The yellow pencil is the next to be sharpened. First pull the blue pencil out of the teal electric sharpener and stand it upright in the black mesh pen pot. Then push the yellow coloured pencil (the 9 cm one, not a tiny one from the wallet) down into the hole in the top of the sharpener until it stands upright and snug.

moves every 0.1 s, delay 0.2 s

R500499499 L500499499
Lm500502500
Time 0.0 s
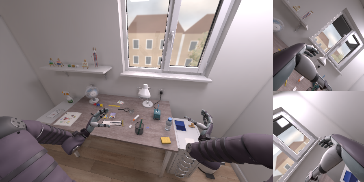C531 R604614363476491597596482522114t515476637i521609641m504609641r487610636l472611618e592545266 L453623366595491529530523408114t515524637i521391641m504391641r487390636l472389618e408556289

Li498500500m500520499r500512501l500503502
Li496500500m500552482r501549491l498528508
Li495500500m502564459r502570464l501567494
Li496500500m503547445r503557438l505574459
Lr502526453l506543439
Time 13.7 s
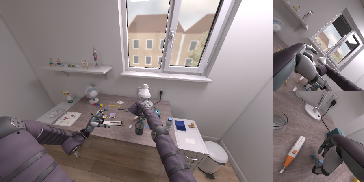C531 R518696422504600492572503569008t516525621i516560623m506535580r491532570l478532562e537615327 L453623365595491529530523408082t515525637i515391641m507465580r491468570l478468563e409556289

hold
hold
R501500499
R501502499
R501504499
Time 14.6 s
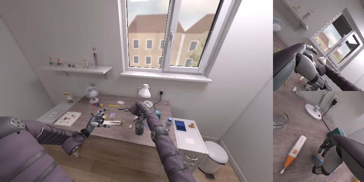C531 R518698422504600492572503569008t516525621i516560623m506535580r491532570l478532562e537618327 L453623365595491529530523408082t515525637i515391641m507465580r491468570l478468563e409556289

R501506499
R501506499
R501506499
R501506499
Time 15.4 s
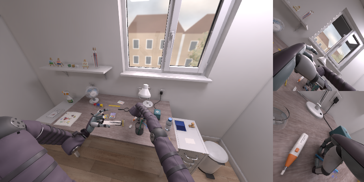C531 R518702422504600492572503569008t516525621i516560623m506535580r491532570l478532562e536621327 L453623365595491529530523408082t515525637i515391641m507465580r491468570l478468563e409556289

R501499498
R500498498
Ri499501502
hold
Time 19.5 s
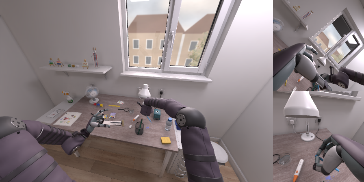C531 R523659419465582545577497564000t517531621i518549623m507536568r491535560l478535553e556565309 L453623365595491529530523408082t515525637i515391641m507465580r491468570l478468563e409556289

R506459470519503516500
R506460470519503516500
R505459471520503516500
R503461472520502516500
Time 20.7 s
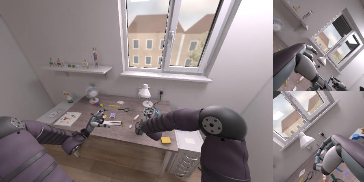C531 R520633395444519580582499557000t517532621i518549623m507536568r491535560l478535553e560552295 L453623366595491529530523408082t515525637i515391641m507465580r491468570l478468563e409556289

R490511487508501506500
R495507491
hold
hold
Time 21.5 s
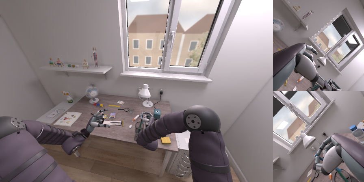C531 R516637390443505582582500557000t517532621i518549623m507536568r491535560l478535553e556558302 L453623366595491529530523408082t515525637i515391641m507465580r491468570l478468563e409556289

R501509500501500501500
R501520500502500502500
R500532500503500503500
R500538500504500504500
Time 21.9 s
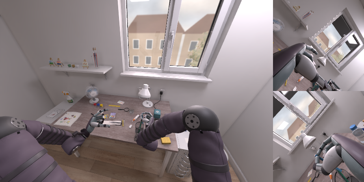C531 R516640390443504582582500557000t517532621i518549623m507536568r491535560l478535553e555559304 L453623366595491529530523408082t515525637i515391641m507465580r491468570l478468563e409556289

R500542500505500504500
R500544499505500504500
R502544499505500505500
R503542498505500505500
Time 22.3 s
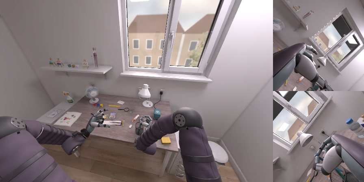C531 R516653391444498582582501557000t517532621i518549623m507536568r491535560l478535553e552571314 L453623366595491529530523408082t515525637i515391641m507465580r491468570l478468563e409556289

R505537497504500506500
R506532496504500506500t501504499i500497499m500501499r500501500
R506526496503500505500
R505521496502500504500
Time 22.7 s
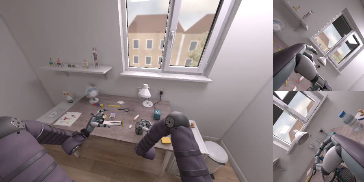C531 R517663390444491582582503557000t517532621i518549623m507536568r491535560l478535553e550584321 L453623365595491529530523408082t515525637i515391641m507465580r491468570l478468563e409556289

R503513497501500503500
R502506498501500502500
hold
hold
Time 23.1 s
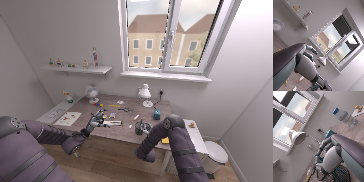C531 R518668390444488582582505557000t517532621i517549623m507537567r491536560l478535553e549591324 L453623365595491529530523408082t515525637i515391641m507465580r491468570l478468563e409556289

hold
R501498499501500500500
R501497499503500500500
R501497498506501501500
R500498498508501501500
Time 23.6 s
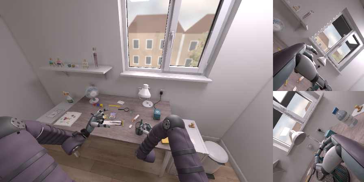C531 R518668390444486582582504557000t517532621i517549623m507537567r491536560l478535553e549591324 L453623365595491529530523408082t515525637i515391641m507465580r491468570l478468563e409556289

R500500498508501501500
R501502498506500501500
R501502498504500501500
hold
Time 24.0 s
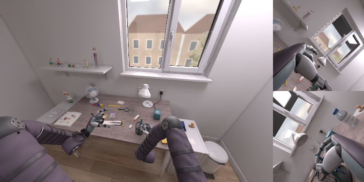C531 R518668389445480581583501556000t517532621i517549623m507537567r491536560l478535553e548595325 L453623366595491529530523408082t515525637i515391641m507465580r491468570l478468563e409556289

hold
hold
hold
hold
hold
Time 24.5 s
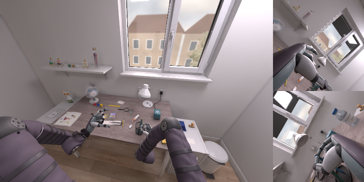C531 R518668389445478581583500556000t517532621i517549623m507537567r491536560l478535553e547597325 L453623365595491529530523408082t515525637i515391641m507465580r491468570l478468563e409556289

Rt500501499i500498499
Rt500501500i500499500
Rt500498500i500502500
Rt500495501i500505500
Rt499490500i499512499m500499503r500499503l500499502
Rt498490501i498512499m500499507r500498506l500498505
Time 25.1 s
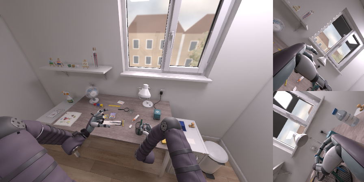C531 R518668389445478581583500556002t517528622i517553623m507537567r491536560l478535553e547597325 L453623365595491529530523408082t515525637i515391641m507465580r491468570l478468563e409556289

Rt499494500m500498509r500498506l500498506
Rm500499507r500498506l500499506
Rm500500505r500499504l500499504
Rr500499503
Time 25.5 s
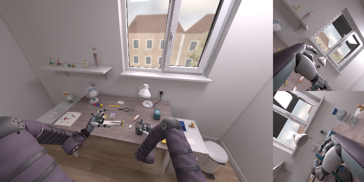C531 R518668389445478581583500556013t516521622i516563622m507535577r491533567l478532560e547597325 L453623365595491529530523408082t515525637i515391641m507465580r491468570l478468563e409556289

Rm500500502
Rl500500501
hold
hold
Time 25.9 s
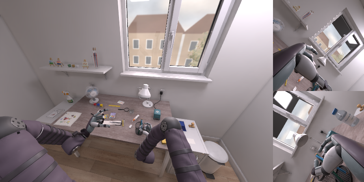C531 R518668389445478581583500556014t516520622i516564622m507535580r491532570l478532563e547597325 L453623365595491529530523408082t515525637i515391641m507465580r491468570l478468563e409556289

R507498490t499494499i499506500 L502504504502503504500t500490502i500512500
R514495482 L504509509504506508500t500489502
R526490473499499499500t499496500e509485496 L505516515506509512500t500485502i500511500
R536484472498498497500i500501500e513474492 L507519518507511515500i500512500
R546474480496495495500 L508522520508512517500i500512500
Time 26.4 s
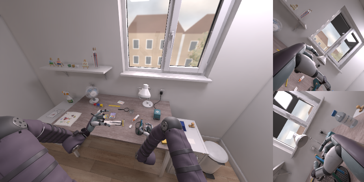C531 R522667384445479581582500557022t515515622i515569623m507535580r491532570l478532563e549595325 L454626368597497523522529407062t515511640i515404641m507465580r491468570l478468563e408558292

R554465493494493492500 L508523522509513519500i500512495
R559458503492491490500 L509524523509513519500t500495498i500512487
R562456508491490489500 L509524523509513520500t500492496i500512483
R563455509491490488500 L509525523509513520500t500490491i500510488
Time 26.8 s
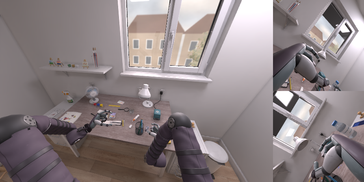C531 R538657382437489577578497563022t515515622i515569623m507535580r491532570l478532563e557580319 L456635375598515509503540408045t515504640i515423631m507465580r491468570l478468563e406564299

R564457509491490488500e537443451 L509525523510514520500t499490485i500510495
R566460510491490488500e535451451 L509525523509514520500t500490486i501512500
R568464510490490488500e534460453 L510525523509514520500t500488491i501505500
R570469511490490488500 L510524523509513520500t500489496i500505500
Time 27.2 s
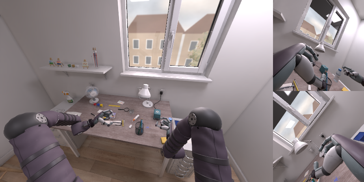C531 R554646384429503571571495571022t515515622i515569623m507535580r491532570l478532563e569562305 L458643380595532498483547413026t515491625i515435623m507465580r491468570l478468563e407569307

R572474512490490487500 L511524523510513519500t501488499i500503500
R574480512491491487500 L511524523510513519500t500497499i501506498m500500499r500500499l500500499
R575485513491491487500e528498483 L511525522510514520500t500502500i500501500m500499500r499500500l499500500
R575488512491491487500e526505492 L511525522509514520500t500499500m500499500r500500501l499500500
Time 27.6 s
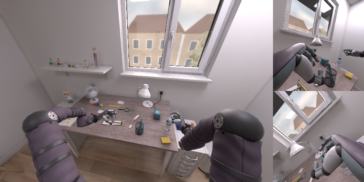C531 R578638389423521560560494579022t515515622i515569623m507535580r491532570l478532563e580554293 L461653388584553489458549424011t516479621i516442622m507465579r491468570l478468562e410574315

R575490513490490488500e524511500 L511525522509514520500m500500501r500500501l500500501
R574491513490490488500e524515506 L511525521509514520500t501495500l501500500
R574492513490490488500e523521512 L511526520510514520500t500494498i501507496m500500499r500500498l500500499
R572492513491490488500 L511526519510514520500t500499500i500501500m499500500r500500499l500500499
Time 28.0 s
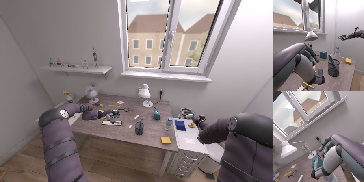C531 R601636393421536549551495586022t515515622i515569623m507535580r491532570l478532563e587556291 L463662395568571483437545437009t516476621i516440623m507465580r491468571l478468563e416578322

R571492513491490488500 L511527518510514520500i500499501
R565493512492491489500 L510528516509513519500m500500501r500500501l500500501
R558494511493493490500 L509529514509513519500
R546495508494494492500 L509531512510514519500
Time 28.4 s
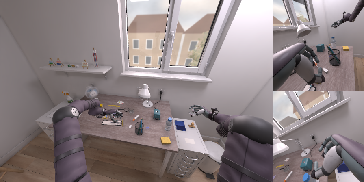C531 R623634396422550536541498591022t515515622i515569623m507535580r491532570l478532563e595565296 L466672401549585482420536451008t516476621i516441623m506465580r491468570l478468563e423581329

R535496506495496494500 L508532510510514520500
R521497503497497496500 L508533509510514520500
L508533508509514520500
L507531507509513518500
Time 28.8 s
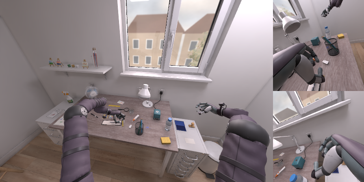C531 R633634398423557530536500593022t515515622i515569623m507535580r491532570l478532563e600574300 L467681404531594485409524465008t516476621i516441623m507465580r491468570l478468563e430584334

L506529506508512517500
L505525505508510515500
L505521504506509513500
L504516503505507510500
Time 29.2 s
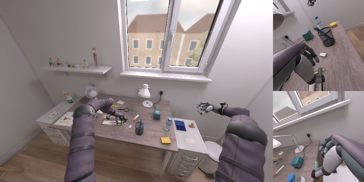C531 R634634398424557529536500593022t515515622i515569623m507535580r491532570l478532563e601575300 L468691406511599490402509480008t516476621i516441623m507465580r491468570l478468563e438586337

L503511502504505507500
L501507501
hold
L500501500501501501500
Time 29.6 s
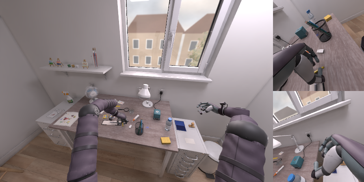C531 R634634398424557529536500593022t515515622i515569623m507535580r491532570l478532563e601575300 L468696408502600495401501486008t516476621i516441623m507465580r491468570l478468563e442586338

hold
hold
hold
hold
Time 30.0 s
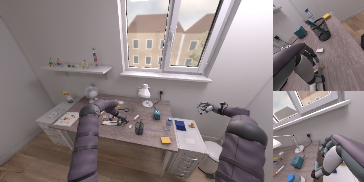C531 R634634398424557529536500593022t515515622i515569623m507535580r491532570l478532563e601575300 L469696408501600495401500487008t516476621i516441623m507465580r491468570l478468563e442586339

hold
hold
R499498500 L499498498
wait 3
R499499499
hold
hold
L500501499
L499503500
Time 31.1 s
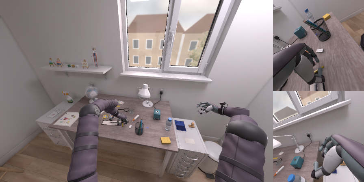C531 R634634398424557529536500593022t515515622i515569623m507535580r491532570l478532563e601575300 L468696408501600495401500487008t516476621i516441623m507465580r491468570l478468563e442586338

L499505500499500500500
L499506501
L500507501
L500507501
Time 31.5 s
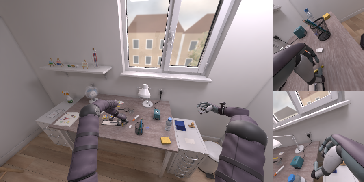C531 R634634398424557529536500593022t515515622i515569623m507535580r491532570l478532563e601575300 L468698408501600495401500487008t516476621i516441623m507465580r491468570l478468563e442587339

L500507500
L499507500
L499507500
L499507500
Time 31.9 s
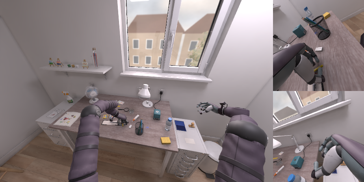C531 R634634398424557529536500593022t515515622i515569623m507535580r491532570l478532563e601574300 L468700408501600494401500487008t516476621i516441623m507465580r491468570l478468563e442589340

L500507500
L500507499
L500507499
L500507499
